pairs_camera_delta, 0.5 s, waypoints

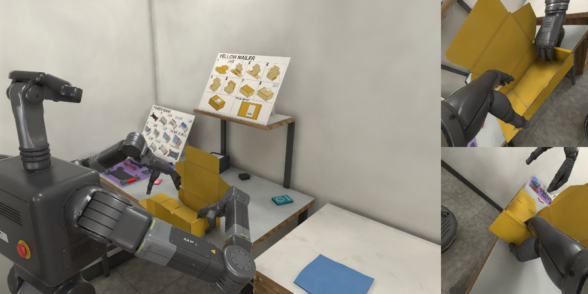R -54 317 1194, -10 90 43, -74 -35 57, 3, tips 17 43 120, 21 61 125, 4 61 124, -12 61 120, -28 61 110. L -223 166 1246, -6 92 38, -91 11 -40, 96, tips 15 12 123, 21 -104 125, 4 -106 125, -13 -107 122, -28 -104 103. Base. Camera 720, 0 -94 -34

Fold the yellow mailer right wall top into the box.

R: position x=-6 y=+0 z=-5 rotation rx=-0.6 ry=-1.9 rz=-1.4 grip=-3 thumb thumb_x=+2 thumb_y=+23 thumb_z=-11 index index_x=-1 index_y=-17 index_z=-6 middle middle_x=+0 middle_y=-6 middle_z=-2 ring ring_x=+0 ring_y=+0 ring_z=-1 little little_x=+0 little_y=-1 little_z=+0 | L: position x=-14 y=-16 z=+38 rotation rx=-1.8 ry=+20.1 rz=+1.8 thumb thumb_x=+0 thumb_y=+0 thumb_z=+1 index index_x=+0 index_y=-2 index_z=-1 middle middle_x=+0 middle_y=+0 middle_z=+0 ring ring_x=+0 ring_y=+1 ring_z=+0 little little_x=+0 little_y=-1 little_z=+0 | base forward=+0 left=+0 turn_left=+0.0
